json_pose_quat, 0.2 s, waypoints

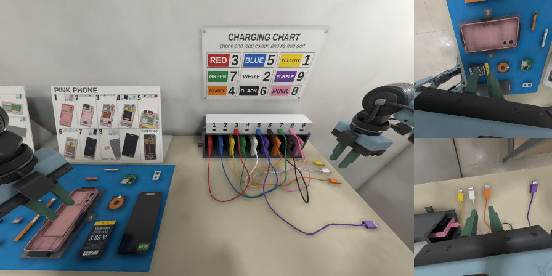R 532 -432 93, -1 0 -100, -100 -9 1, 25. L 364 320 127, 0 0 -100, 94 -34 0, 21. Base. Head 0 37. Camera 217 0 426, 80 0 -61, 0 -100 0
{"right": {"position": [0.532, -0.432, 0.093], "rotation": [0.004, 0.740, -0.673, -0.003], "gripper": 0.025}, "left": {"position": [0.364, 0.320, 0.127], "rotation": [0.002, -0.819, -0.574, 0.002], "gripper": 0.021}, "base": [0.000, 0.000, 0.000], "head": [0.000, 0.650]}

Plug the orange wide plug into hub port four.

{"right": {"position": [0.523, -0.444, 0.072], "rotation": [0.007, 0.685, -0.729, -0.001]}, "left": {"position": [0.364, 0.320, 0.126]}}
